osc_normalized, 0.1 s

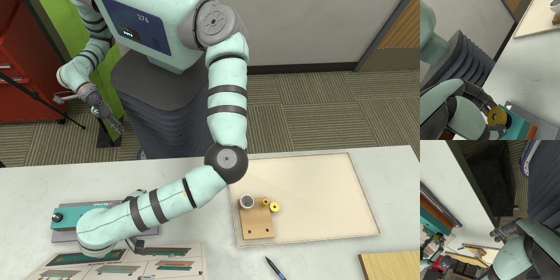R 308 -19 133, 44 87 25, -21 36 -91, 81, tips 13 -10 103, 18 89 104, 3 90 105. L 470 210 89, 0 -1 -100, 98 19 0, 23, tips 12 -21 104, 18 -57 105, 3 -56 105. Base. Camera 550 440 792, -45 -21 -87, -47 88 3

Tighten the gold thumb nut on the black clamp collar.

[-0.001, -0.002, 0.000, 0.000, 0.000, 0.000, -1.00, 0.000, 0.000, 0.000, 0.000, 0.000, 0.000, 0.000, 0.000, 0.000, 0.000, 0.003, 0.000, 0.002, 0.002, -0.033, 0.80, 0.000, 0.000, 0.000, 0.000, 0.000, 0.000, 0.000, 0.000, 0.000, 0.000, 0.000, 0.000]
